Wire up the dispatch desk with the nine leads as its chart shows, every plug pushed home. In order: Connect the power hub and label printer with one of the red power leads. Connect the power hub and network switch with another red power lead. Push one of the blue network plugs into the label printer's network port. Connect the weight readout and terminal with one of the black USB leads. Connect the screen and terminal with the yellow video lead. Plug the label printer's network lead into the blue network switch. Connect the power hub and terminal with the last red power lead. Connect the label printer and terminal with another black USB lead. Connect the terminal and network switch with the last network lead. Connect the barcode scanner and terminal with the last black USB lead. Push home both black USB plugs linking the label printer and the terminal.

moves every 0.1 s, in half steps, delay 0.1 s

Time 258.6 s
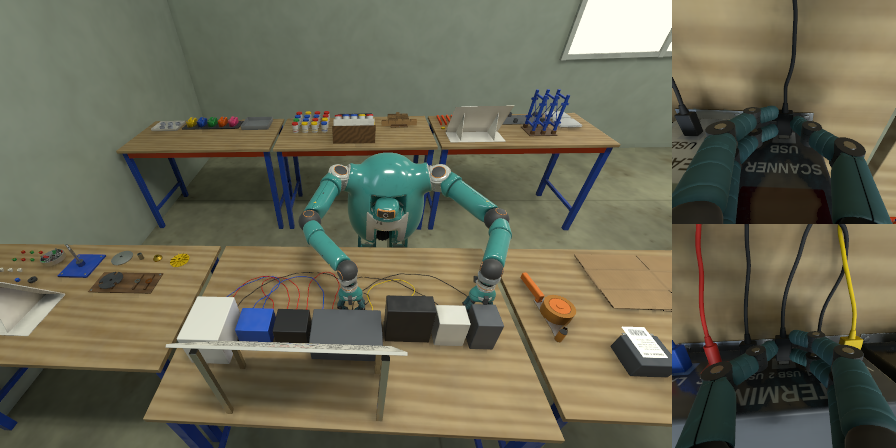C539 R498767441507600498600493495011t500485643i512514645m488513646e459704508 L614767432496600494599503488012t500516645i512486646m488486646e648709503

R500500486 L499500487
R499500483 L500500486
R498500482 L498500484496500499500
R499500480498500499500 L499502483
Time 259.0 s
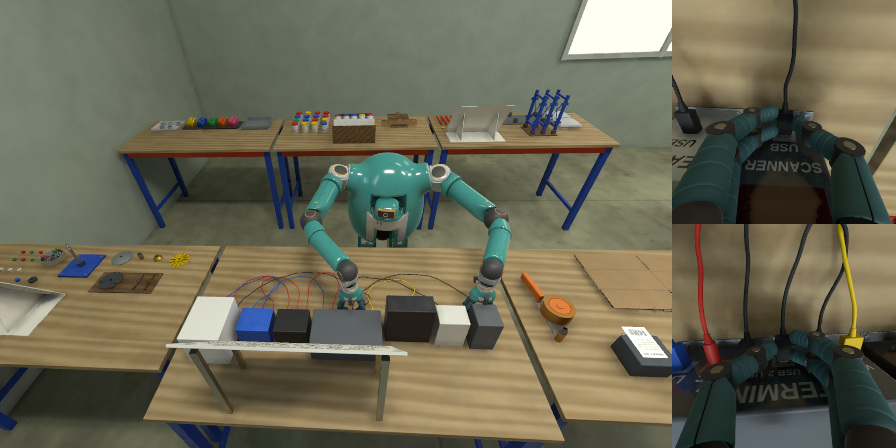C539 R498767440507600498600493496011t500485644i512514645m488513646e460704507 L613767432496600493599503489012t500516645i512486646m488486646e648710503

R499502480 L499502483496498502500
L499500480496498502500
R499500483t500533479i500473486m500473485
R498500484 L498500484496500499500
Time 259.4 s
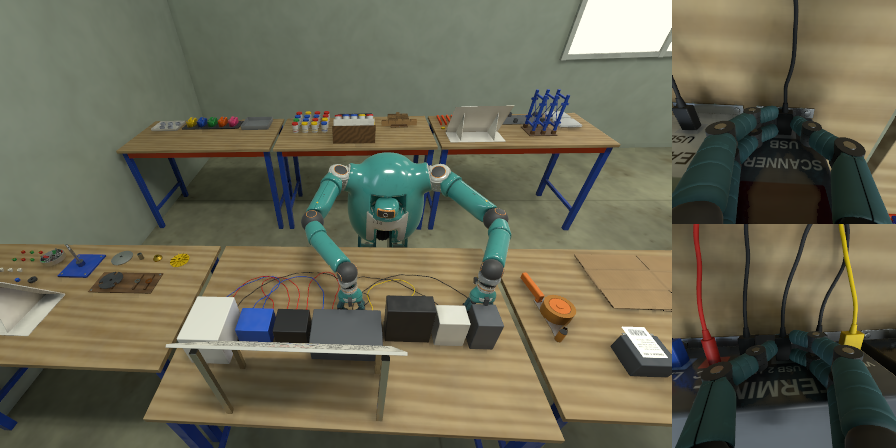C539 R498767439507600498600493496011t500485644i512514645m488513646e461704507 L613767430496600492599503490012t500516645i512486646m488486646e647710502

R499500490e500490500
R501500496 L500500486
R501500498 L500500493
R502500501 L501500498
